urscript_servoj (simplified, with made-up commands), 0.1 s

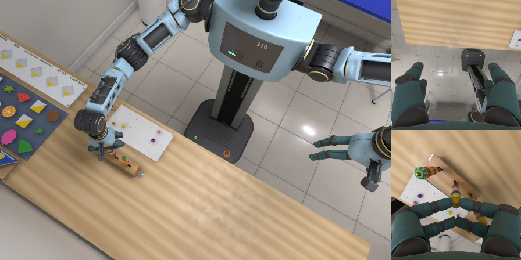R joints 56 32 -38 66 50 -103 67, 579 -310 163, 0 0 -100, 62 -78 0, 8, tips 19 -12 108, 19 12 108, -19 5 108, -19 -6 107. L joints 164 52 -137 89 128 -110 116, 404 341 518, 0 0 -100, 0 -100 0, 112, tips 19 66 131, 19 -66 131, -19 -66 131, -19 66 131. Torso joints 769. Base. Camera 716 68 1078, -36 -12 -93, -47 88 6
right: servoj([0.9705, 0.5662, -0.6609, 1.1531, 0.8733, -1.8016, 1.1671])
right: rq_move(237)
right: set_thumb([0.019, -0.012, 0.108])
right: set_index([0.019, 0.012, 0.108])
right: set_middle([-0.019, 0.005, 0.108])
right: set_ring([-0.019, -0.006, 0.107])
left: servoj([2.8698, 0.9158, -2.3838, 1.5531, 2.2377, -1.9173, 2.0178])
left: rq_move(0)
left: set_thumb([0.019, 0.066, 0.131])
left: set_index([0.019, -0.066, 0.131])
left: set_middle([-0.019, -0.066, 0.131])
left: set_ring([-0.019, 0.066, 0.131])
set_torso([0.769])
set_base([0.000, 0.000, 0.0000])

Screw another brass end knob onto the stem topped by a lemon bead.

right: servoj([0.9235, 0.5250, -0.5833, 1.1898, 0.8010, -1.8414, 1.7886])
right: rq_move(255)
right: set_thumb([0.019, -0.007, 0.106])
right: set_index([0.019, 0.004, 0.102])
right: set_middle([-0.019, -0.001, 0.103])
right: set_ring([-0.019, 0.001, 0.103])
left: servoj([2.8694, 0.9161, -2.3841, 1.5541, 2.2372, -1.9161, 2.0182])
set_base([0.000, 0.000, -0.0001])
